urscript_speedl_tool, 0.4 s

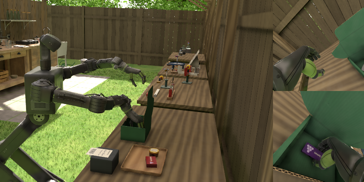R 33 696 1641, 0 100 0, 95 0 -30, 39, tips 15 19 125, 21 73 126, 4 73 125, -13 72 121, -27 70 109. L 39 433 1864, 41 91 -10, -88 42 21, 44, tips 15 -17 124, 21 -76 125, 4 -76 125, -12 -77 122, -27 -79 109. Base. Camera 1514, 1 25 97, 100 -5 0

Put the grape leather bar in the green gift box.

speedl(in_tool([0.002, 0.000, -0.135, 0.00, 0.00, 0.00]), a=5) # right
rq_move(78) # right
set_thumb([0.000, -0.033, 0.000]) # right
set_index([0.000, 0.035, 0.000]) # right
set_middle([0.000, 0.034, 0.000]) # right
set_ring([0.000, 0.035, 0.000]) # right
set_little([0.002, 0.040, 0.003]) # right
speedl(in_tool([0.000, 0.000, 0.001, 0.00, 0.00, 0.00]), a=5) # left
rq_move(138) # left
set_thumb([0.000, 0.000, 0.000]) # left
set_index([0.000, 0.000, 0.000]) # left
set_middle([0.000, 0.000, 0.000]) # left
set_ring([0.000, 0.000, 0.000]) # left
set_little([0.000, 0.000, 0.000]) # left
set_base([0.000, 0.000, 0.000])
